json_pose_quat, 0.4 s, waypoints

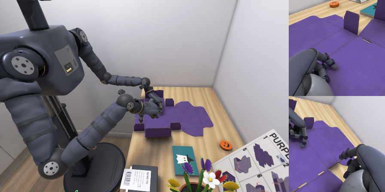R 504 -84 152, 8 16 -98, 83 53 15, 71, tips 15 -11 123, 15 106 124, 6 44 74, -10 40 66, -21 39 60. L 530 109 16, -14 -45 -88, -94 34 -2, 50, tips 20 -1 124, 16 -88 126, 7 -44 74, -10 -40 65, -21 -39 58. Base. Camera 520 -613 660, -6 82 -57, 100 5 -4
{"right": {"position": [0.504, -0.084, 0.152], "rotation": [0.004, -0.477, -0.874, -0.088], "gripper": 0.071, "thumb": [0.015, -0.011, 0.123], "index": [0.015, 0.106, 0.124], "middle": [0.006, 0.044, 0.074], "ring": [-0.010, 0.040, 0.066], "little": [-0.021, 0.039, 0.060]}, "left": {"position": [0.530, 0.109, 0.016], "rotation": [0.193, 0.555, -0.796, 0.147], "gripper": 0.050, "thumb": [0.020, -0.001, 0.124], "index": [0.016, -0.088, 0.126], "middle": [0.007, -0.044, 0.074], "ring": [-0.010, -0.040, 0.065], "little": [-0.021, -0.039, 0.058]}, "base": [0.000, 0.000, 0.000]}

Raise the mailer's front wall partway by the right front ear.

{"right": {"position": [0.501, -0.082, 0.149], "rotation": [0.000, -0.448, -0.889, -0.089], "gripper": 0.047, "thumb": [0.015, 0.005, 0.125], "index": [0.015, 0.087, 0.125], "ring": [-0.010, 0.040, 0.065]}, "left": {"position": [0.526, 0.103, 0.017], "rotation": [0.192, 0.556, -0.795, 0.146], "gripper": 0.048, "thumb": [0.015, -0.004, 0.124], "index": [0.015, -0.090, 0.125], "middle": [0.007, -0.044, 0.073]}}
